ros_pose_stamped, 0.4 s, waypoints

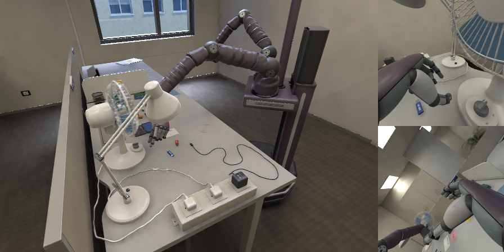R 566 -42 350, -4 99 13, 100 3 9, 114, tips 15 -24 137, 21 109 141, 4 109 141, -13 110 136, -28 111 118. L 581 720 91, 28 53 -80, 59 -75 -29, 28, tips 15 -10 140, 15 -73 141, 7 -35 80, -9 -32 70, -22 -31 62. Camera 133 1408 666, 28 -80 -52, -95 -31 -3
right_pose: {position: {x: 0.5655, y: -0.0425, z: 0.3497}, orientation: {x: -0.434, y: -0.496, z: -0.546, w: 0.518}}
right_gripper: {position: 0.1142}
right_thumb: {thumb_x: 0.0151, thumb_y: -0.0244, thumb_z: 0.1374}
right_index: {index_x: 0.0211, index_y: 0.1092, index_z: 0.1406}
right_middle: {middle_x: 0.0039, middle_y: 0.1095, middle_z: 0.1405}
right_ring: {ring_x: -0.0126, ring_y: 0.1100, ring_z: 0.1359}
right_little: {little_x: -0.0281, little_y: 0.1111, little_z: 0.1182}
left_pose: {position: {x: 0.5814, y: 0.7204, z: 0.0911}, orientation: {x: -0.910, y: -0.272, z: -0.218, w: 0.224}}
left_gripper: {position: 0.0285}
left_thumb: {thumb_x: 0.0151, thumb_y: -0.0105, thumb_z: 0.1396}
left_index: {index_x: 0.0150, index_y: -0.0727, index_z: 0.1412}
left_middle: {middle_x: 0.0067, middle_y: -0.0351, middle_z: 0.0798}
left_ring: {ring_x: -0.0089, ring_y: -0.0324, ring_z: 0.0697}
left_little: {little_x: -0.0219, little_y: -0.0313, little_z: 0.0624}

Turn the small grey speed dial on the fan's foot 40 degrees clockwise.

right_pose: {position: {x: 0.5656, y: -0.0423, z: 0.3497}, orientation: {x: -0.434, y: -0.496, z: -0.546, w: 0.517}}
left_pose: {position: {x: 0.6476, y: 0.6794, z: 0.0943}, orientation: {x: -0.837, y: -0.392, z: -0.345, w: 0.162}}
left_gripper: {position: 0.0284}
left_thumb: {thumb_x: 0.0151, thumb_y: -0.0102, thumb_z: 0.1396}
left_middle: {middle_x: 0.0067, middle_y: -0.0355, middle_z: 0.0797}
left_ring: {ring_x: -0.0088, ring_y: -0.0324, ring_z: 0.0698}
left_little: {little_x: -0.0220, little_y: -0.0318, little_z: 0.0622}
